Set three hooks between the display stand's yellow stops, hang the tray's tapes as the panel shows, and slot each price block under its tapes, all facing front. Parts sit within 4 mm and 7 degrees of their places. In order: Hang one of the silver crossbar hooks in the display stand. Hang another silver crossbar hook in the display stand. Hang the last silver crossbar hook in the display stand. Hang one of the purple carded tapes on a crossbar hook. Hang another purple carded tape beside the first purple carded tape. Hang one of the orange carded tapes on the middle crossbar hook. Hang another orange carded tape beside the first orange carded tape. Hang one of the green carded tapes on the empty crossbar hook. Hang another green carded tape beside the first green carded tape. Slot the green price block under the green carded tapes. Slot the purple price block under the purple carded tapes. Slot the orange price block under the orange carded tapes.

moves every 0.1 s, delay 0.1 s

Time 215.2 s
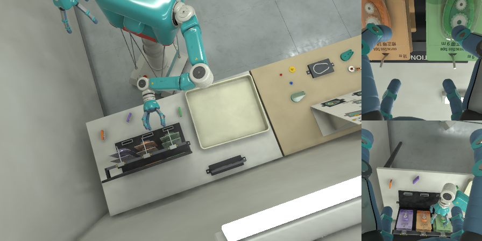C581 R395676379500600500592500462126t500427623i572500623m500572623r428500623e354656427 L467747283524507403572566523089t500552623i551500623m500449623r449500623e518718334

L533475510513507500500e549471527
L525482507509505500500
L514489503
L504496500501500500500
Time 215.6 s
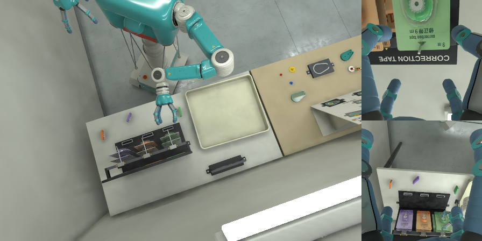C581 R395675379500600500592500462126t500427623i572500623m500572623r428500623e355657427 L480738286516524404574561527089t500552623i551500623m500449623r449500623e540707345

L500499500
L500498501500500500500
hold
R501494501e499497498 L500494501e502505499
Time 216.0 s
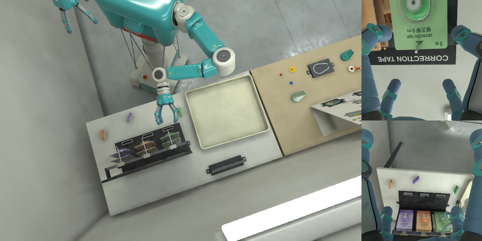C581 R395675379500600500592500462126t500427623i572500623m500572623r428500623e355657427 L480738286516525404574561528089t500552623i551500623m500449623r449500623e542706346

R501488501e499491499 L500487500e504507498
R501481502e500483501 L501481500e504503499
R501475502e502479502 L501475501e503499499
R500471502e505476503 L501471501499500500500e503496500
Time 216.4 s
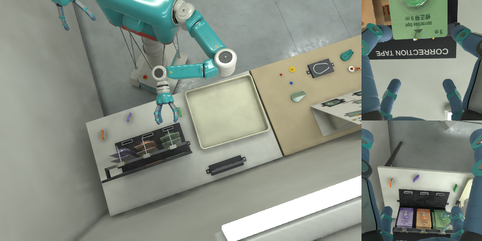C581 R396669379500600500592500462126t500427623i572500623m500572623r428500623e355653427 L480731286516525404574561528089t500552623i551500623m500449623r449500623e543708346

R500474501e505477503 L500473501e502494500
R500478500e502479502 L500477501e501493500
R500478500e502479501 L500478501e500492500
R500479501e500480500 L500479500e500491500
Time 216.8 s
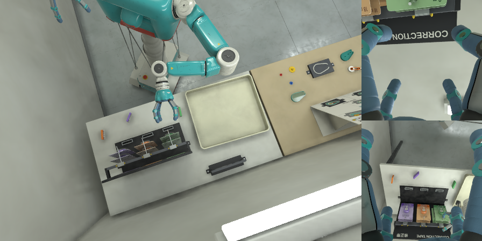C581 R395658379500600500592500462126t500427623i572500623m500572623r428500623e357643428 L480720286515524404574561527089t500552623i551500623m500449623r449500623e544705346

R501479501e500481500 L501479500e500492500
R500478500e501480501 L501479501e500494500
R500478500e501479501 L500479501e499495500
R500481501e498481500 L500480501e498498500
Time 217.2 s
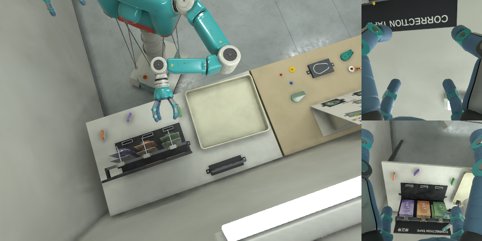C581 R395649379500600500592500462126t500427623i572500623m500572623r428500623e357634428 L480711286515524404574561527089t500552623i551500623m500449623r449500623e544701346

R500486501e495482500 L500485501e498501500
R500492500e496489500 L500493500e498509500
Le498510500
hold
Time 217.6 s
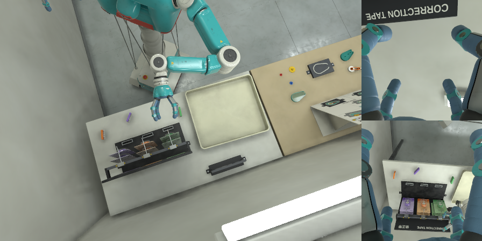C581 R395645379500600500592500462126t500427623i572500623m500572623r428500623e356626428 L480707286515525404574561527089t500552623i551500623m500449623r449500623e543702346

L501497501
hold
hold
B505500497
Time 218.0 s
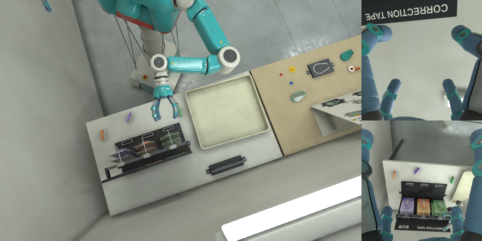C581 R395644379500600500592500462126t500427623i572500623m500572623r428500623e356627428 L480707286515524404574561527089t500552623i551500623m500449623r449500623e543703346

B518500489
B532499477
L496502495501500499500 B544499468
R496501496 L496501496 B551499463
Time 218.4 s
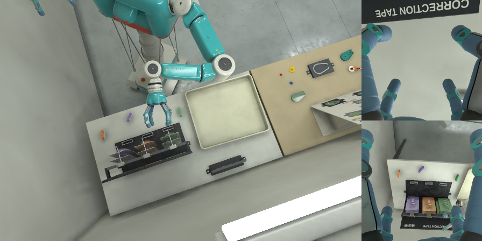C581 R389644372499600499591500458126t500427623i572500623m500572623r428500623e353627423 L470706276511524404575561524089t500552623i551500623m500449623r449500623e537703336

B553498461
B551497467
B543496477
B531496488
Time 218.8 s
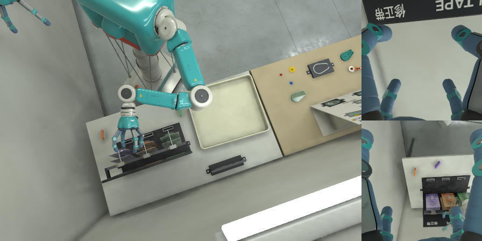C581 R371645358500600500585500447126t500427623i572500623m500572623r428500623e342627413 L439707252500525403578560515089t500552623i551500623m500449623r449500623e514703304

R504497504 L504497504 B517494502
hold
hold
hold
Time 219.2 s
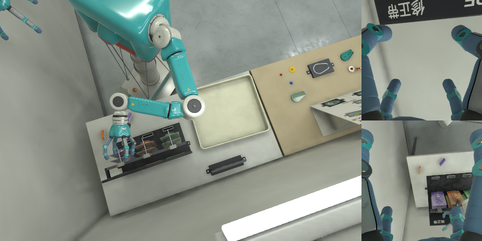C581 R367644353500600500584500446126t500427623i572500623m500572623r428500623e337627408 L434707247499524403578561514089t500552623i551500623m500449623r449500623e506703295

hold
hold
hold
hold
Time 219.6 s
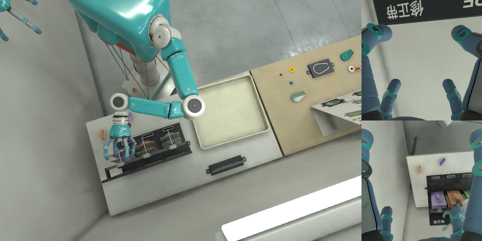C581 R367645352500600500584500446126t500427623i572500623m500572623r428500623e337627408 L434707247499525403578560514089t500552623i551500623m500449623r449500623e507703295

hold
hold
L501501510504501500500t500497500i498500500m500502500r502500500 B500500500
L503503521509501501500t500494500i494500500m500506500r506500500
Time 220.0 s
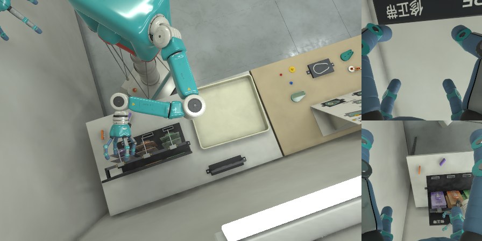C581 R367644353500600500585500447126t500427623i572500623m500572623r428500623e337627408 L434707247499525403578560515089t500551623i551500623m500449623r449500623e507703295

L505506531514502501500
L507510537519503501500i494500500m500506500r506500500
L509515541523503502500t500498500i495500500m500505500r505500500e507496503
L511520542526504502500t500499500i498500500m500502500r502500500e513495505
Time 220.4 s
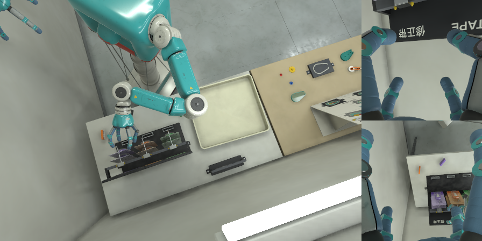C581 R367644353500600500585500447126t500427623i572500623m500572623r428500623e337627408 L437712262494548412578557526077t500546623i545500623m500455623r455500623e508703295

L514525540528505502500t500495500i492500500m500508500r508500500e521497509
L518530537528506503500t500497500i498500500m500501500r501500500e529501515
L523535533527508503500t500495500i493500500m500507500r507500500e540503523
L527540530526510502500t500500501i502500500m500498500r498500500
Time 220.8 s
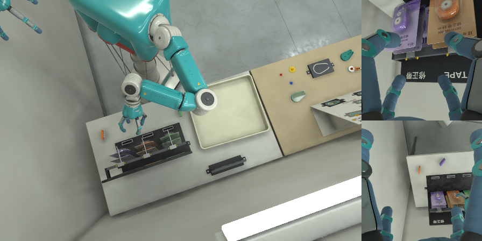C581 R367644353500600500585500447126t500427623i572500623m500572623r428500623e337626408 L443725279486579440579546541069t500542623i541500623m500459623r459500623e518702300

L530540525523510500500t500501500
L532539520519510499500
L531537516515510498500
L530534513511509498500e525480530
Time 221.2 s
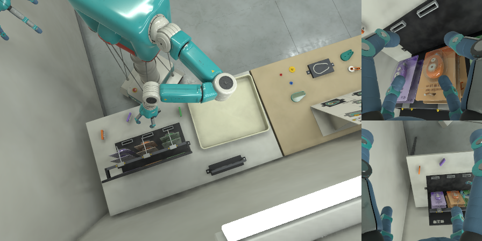C581 R367644353500600500585500447126t500427623i572500623m500572623r428500623e337627408 L457743290479593471585532542071t500543623i542500623m500458623r458500623e537698315

L529531511509508498500
L528529511507507497500e515490521
L530530511506507497500e515507521
L534533512506508497500e517520524
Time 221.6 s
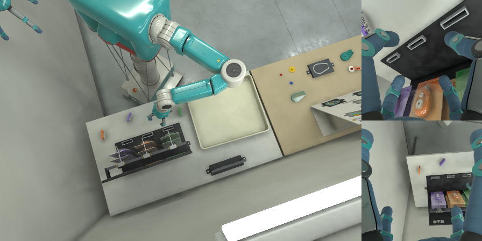C581 R367644353500600500585500447126t500427623i572500623m500572623r428500623e337627408 L469757296479597485591525534071t500543623i542500623m500458623r458500623e546691326

L538536514505508496500e519523528
L540537516504508496500e517520529
L538534516503507496500
L532529515501506497500
